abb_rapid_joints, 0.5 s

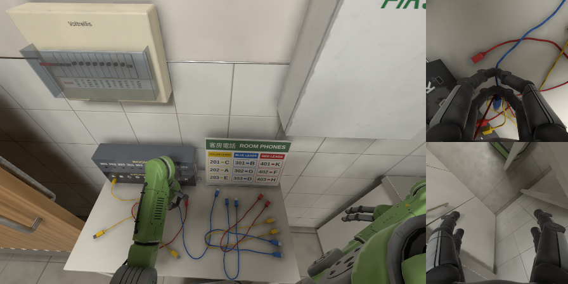R joints 66 -13 58 71 114 155 8, 242 -562 980, 0 0 -100, 77 64 0, 126, tips 18 -74 147, 18 74 147, -18 74 147, -18 -74 147. L joints -11 -1 19 94 123 144 100, 452 125 897, 0 0 -100, -83 56 0, 0, tips 18 2 147, 18 -7 148, -18 -5 147, -18 5 147. Torso joints 806. Base. Camera 110 -10 1651, 66 -7 -75, -11 -99 0
T_ROB_R: MoveAbsJ [66.2,-13.1,57.8,70.6,114.4,154.7,8.2], vmax, fine, tool0;
T_ROB_R: g_MoveTo 126.1;
T_ROB_R: Set_thumb [18.4,-73.8,146.7];
T_ROB_R: Set_index [18.4,73.7,146.7];
T_ROB_R: Set_middle [-18.4,73.7,146.7];
T_ROB_R: Set_ring [-18.4,-73.7,146.7];
T_ROB_L: MoveAbsJ [-11.0,-1.5,18.6,93.7,123.2,143.6,100.1], vmax, fine, tool0;
T_ROB_L: g_MoveTo 0.0;
T_ROB_L: Set_thumb [18.1,1.8,147.0];
T_ROB_L: Set_index [18.4,-7.2,148.1];
T_ROB_L: Set_middle [-18.4,-4.9,147.1];
T_ROB_L: Set_ring [-18.4,4.5,147.1];
Set_torso [806.1];
Set_base [0.0,0.0,0.0];

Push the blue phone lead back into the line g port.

T_ROB_L: MoveAbsJ [-11.8,-2.7,19.3,94.7,122.0,143.9,99.0], vmax, fine, tool0;
T_ROB_L: g_MoveTo 0.5;
T_ROB_L: Set_thumb [18.4,-30.2,123.5];
T_ROB_L: Set_index [18.4,37.8,111.3];
T_ROB_L: Set_middle [-18.4,38.8,111.9];
T_ROB_L: Set_ring [-18.4,-39.1,111.8];
